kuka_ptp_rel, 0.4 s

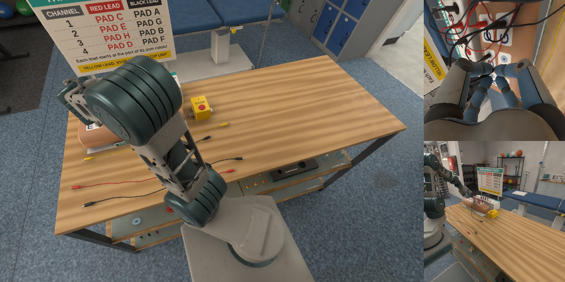R joints -50 11 10 117 19 18 -105, 596 340 982, 61 10 -79, -56 76 -34, 15, tips 0 -18 157, 14 0 155, 0 16 155, -18 0 157. Torso joints 566. Base. Head -18 56. Camera 8 141 1526, 53 -17 -83, -31 -95 0

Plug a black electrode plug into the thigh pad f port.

PTP_REL {A1 -0.90, A2 -0.24, A3 1.74, A4 2.24, A5 1.87, A6 -4.51, A7 0.86}
GRIP(12.9)
